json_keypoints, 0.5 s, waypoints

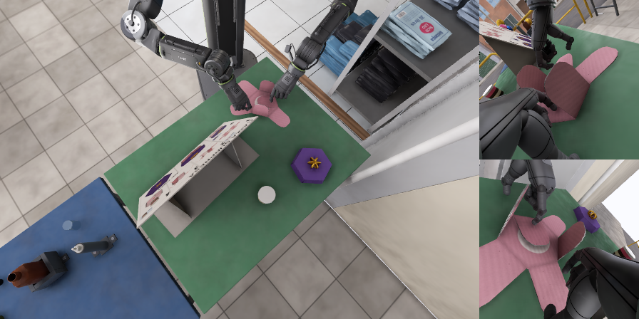R 546 -97 818, -3 -3 -100, 82 57 -4, 32, tips 13 8 92, 13 70 92, 5 36 62, -8 34 55, -18 33 50. L 536 73 814, -1 2 -100, -51 86 2, 47, tips 12 0 101, 13 -83 101, 5 -36 62, -8 -34 56, -18 -33 50. Base. Camera 1006 -240 1652, -27 10 -96, 26 96 2
{"right": {"points": [549.5, -94.0, 938.2, 524.3, -111.9, 819.3, 567.4, -82.1, 817.3], "thumb": [13.0, 8.3, 91.9], "index": [13.0, 70.3, 92.3], "middle": [5.3, 36.4, 62.3], "ring": [-8.1, 33.7, 55.1], "little": [-18.2, 32.7, 50.1]}, "left": {"points": [537.8, 70.9, 934.4, 519.4, 102.2, 815.2, 553.3, 44.5, 813.6], "thumb": [12.1, -0.4, 101.0], "index": [12.7, -83.4, 101.5], "middle": [5.5, -36.5, 62.4], "ring": [-8.1, -33.6, 55.6], "little": [-18.2, -33.2, 49.8]}, "base": [0.0, 0.0, 0.000]}

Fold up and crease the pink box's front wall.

{"right": {"points": [558.6, -119.8, 928.7, 531.4, -126.5, 809.1, 582.6, -115.8, 808.3], "thumb": [12.9, 8.3, 91.5], "index": [13.0, 70.8, 92.6], "middle": [5.3, 37.1, 62.0], "ring": [-8.2, 34.1, 55.0], "little": [-18.1, 32.8, 50.1]}, "left": {"points": [538.8, 70.2, 926.1, 522.1, 97.9, 807.6, 548.5, 53.3, 804.9], "thumb": [11.9, 0.5, 101.0], "index": [12.8, -69.5, 102.0], "middle": [5.5, -36.5, 62.5], "ring": [-8.1, -33.5, 55.6], "little": [-18.0, -33.2, 49.7]}, "base": [0.1, -0.1, 0.000]}
